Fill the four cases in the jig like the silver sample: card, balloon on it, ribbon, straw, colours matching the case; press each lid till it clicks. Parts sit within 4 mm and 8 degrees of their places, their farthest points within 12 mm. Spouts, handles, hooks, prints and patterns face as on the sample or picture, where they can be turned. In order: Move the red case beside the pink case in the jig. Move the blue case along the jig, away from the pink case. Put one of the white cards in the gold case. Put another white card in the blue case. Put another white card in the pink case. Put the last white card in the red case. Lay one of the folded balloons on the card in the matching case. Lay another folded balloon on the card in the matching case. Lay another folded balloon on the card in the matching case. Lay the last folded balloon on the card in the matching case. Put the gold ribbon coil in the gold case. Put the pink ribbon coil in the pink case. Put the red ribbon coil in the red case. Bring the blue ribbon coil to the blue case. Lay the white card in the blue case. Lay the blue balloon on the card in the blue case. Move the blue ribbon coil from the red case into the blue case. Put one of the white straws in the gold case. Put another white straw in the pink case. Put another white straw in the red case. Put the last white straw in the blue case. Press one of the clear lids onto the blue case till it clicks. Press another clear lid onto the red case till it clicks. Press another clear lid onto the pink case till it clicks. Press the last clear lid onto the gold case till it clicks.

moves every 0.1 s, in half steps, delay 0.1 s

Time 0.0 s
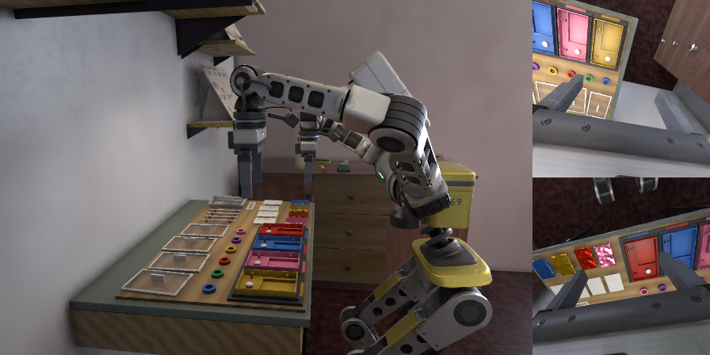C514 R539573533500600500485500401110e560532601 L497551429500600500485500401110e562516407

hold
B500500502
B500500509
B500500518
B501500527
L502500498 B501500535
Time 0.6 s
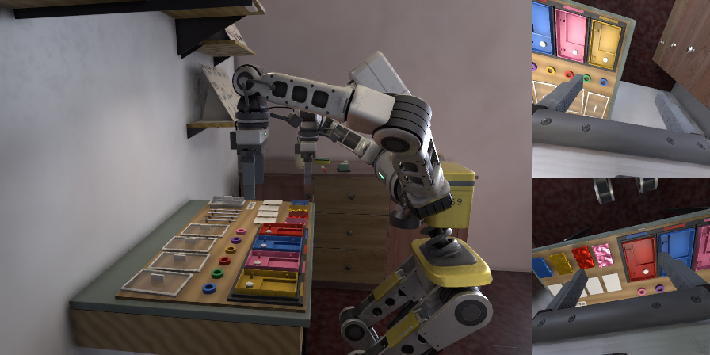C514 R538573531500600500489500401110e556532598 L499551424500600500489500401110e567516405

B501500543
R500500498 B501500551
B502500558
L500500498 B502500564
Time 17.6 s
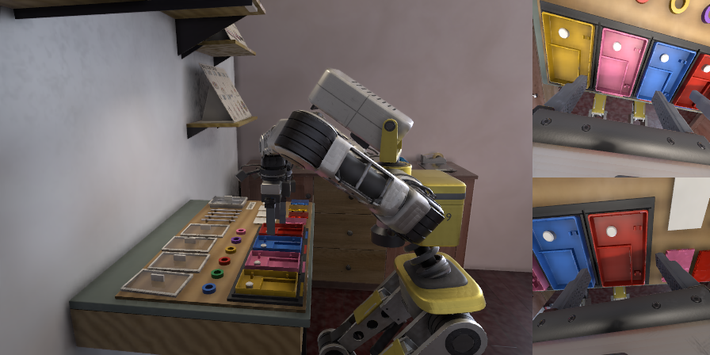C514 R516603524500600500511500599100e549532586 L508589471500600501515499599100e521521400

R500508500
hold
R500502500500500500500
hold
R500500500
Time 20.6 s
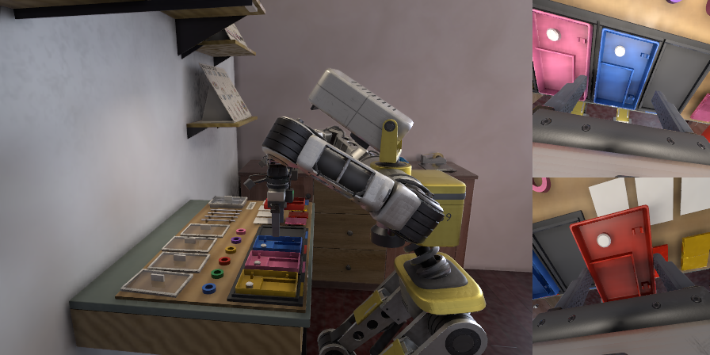C514 R521599558499600499515501599092e576551604 L512603497500600500515500599100e515527428

R514494591 L500510500
R510498573
R507498552
R504498531
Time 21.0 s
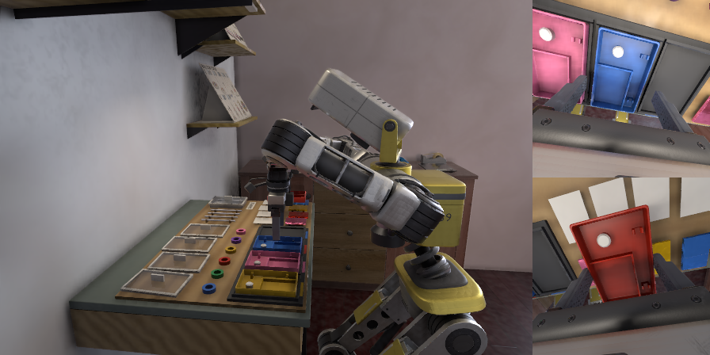C514 R523598573499600499515501599092e586560605 L512604497500600501515499599100e515527428

hold
hold
hold
hold
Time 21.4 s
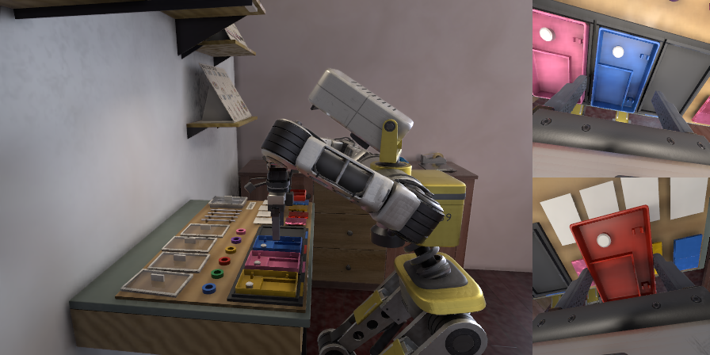C514 R523598575500600500515500599092e586561605 L512604497500600501515499599100e515527428

L499516498
L498532496498498501500
L499542498
L500538500
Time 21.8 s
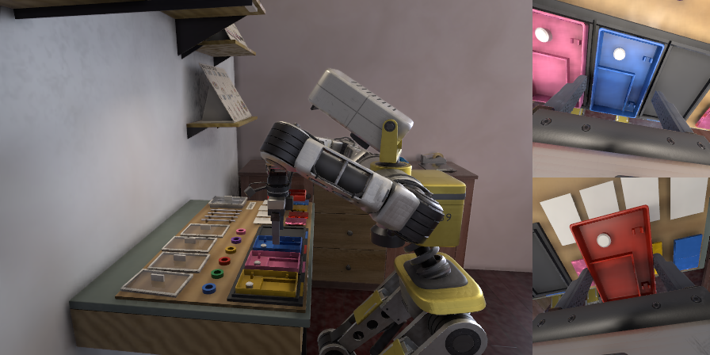C514 R523598575500600500515500599092e586561605 L512610497500600500514500599100e514529429

L500530500
R500500500 L500520500
hold
hold
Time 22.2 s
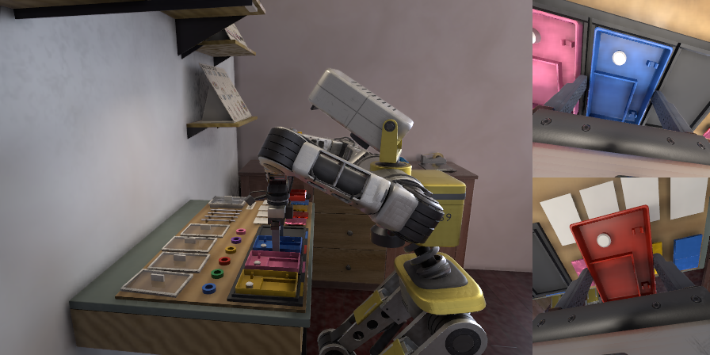C514 R523598575500600500515500599092e586561605 L512614497500600500514500599100e513531430

hold
L500500500500500500490
hold
hold
hold
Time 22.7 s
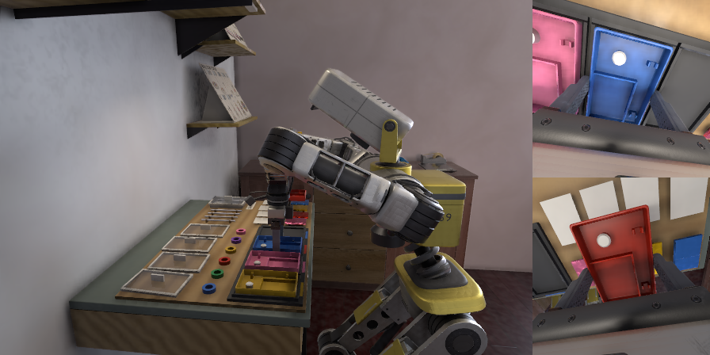C514 R523598575500600500515500599092e586561605 L512614497500600500514500599092e513531430

L500490500
L500470500
L501450517
L505438544
